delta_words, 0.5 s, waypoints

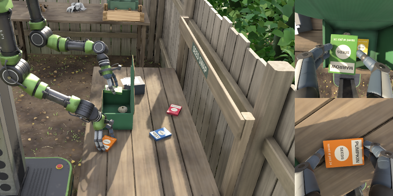R -140 1030 1230, 33 93 -18, -39 -4 -92, 96, tips 0 -57 145, 12 56 147, -12 56 146. L -134 891 1540, 35 93 6, 3 6 -100, 61, tips 0 40 145, 12 -36 146, -12 -42 147. Base. Camera 1048, 3 52 85, 100 -6 0

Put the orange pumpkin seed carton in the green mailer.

R right 1 up 37 away 4 ccw 1 close 20t500511501i500492501m500490501 L right 13 down 46 near 84 ccw 3 tipleft 1 close 15t500491499i500503500m500512498
